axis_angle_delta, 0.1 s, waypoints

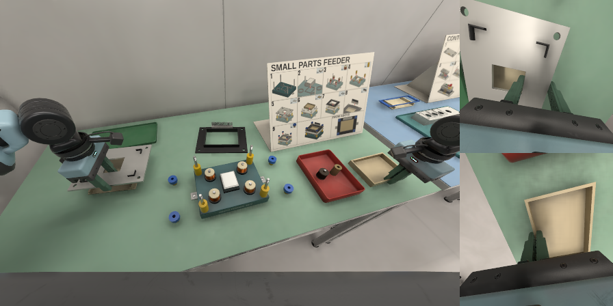R 454 -517 899, 0 -1 -100, 97 26 0, 3. L 431 352 937, 0 0 -100, -99 -15 0, 47. Base. Head 0 49. Camera 180 0 1337, 66 0 -75, 0 -100 0

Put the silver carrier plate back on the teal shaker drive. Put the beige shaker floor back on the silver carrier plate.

right position: 0.0 0.0 0.1; rotation: 0.90 -0.44 0.02 0.4; gripper: 0.0
left position: -1.0 -8.0 5.0; rotation: -0.08 -0.99 0.07 0.6; gripper: 3.7
base: 0.0 -0.1 0.0
head: 0.4 0.1
